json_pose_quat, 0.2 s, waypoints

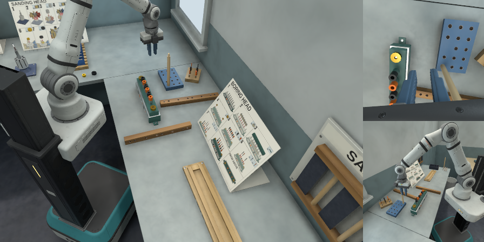R 553 -166 223, 0 0 -100, 80 -60 0, 21. Base. Camera -539 -751 1019, 64 23 -73, 38 -92 4
{"arm": {"position": [0.553, -0.166, 0.223], "rotation": [0.002, -0.893, -0.449, 0.001], "gripper": 0.021}, "base": [0.000, 0.000, 0.000]}

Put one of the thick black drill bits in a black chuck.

{"arm": {"position": [0.552, -0.166, 0.223], "rotation": [0.002, -0.893, -0.449, 0.000]}, "base": [0.026, -0.001, 0.008]}
